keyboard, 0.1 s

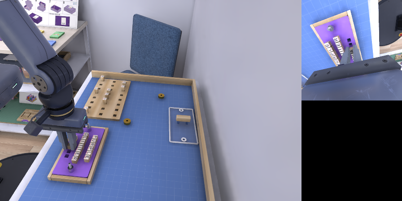R -205 471 406, -1 100 0, -100 -1 8, 12. Base. Camera 518, 3 60 80, 100 -5 0

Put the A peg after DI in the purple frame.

> z10
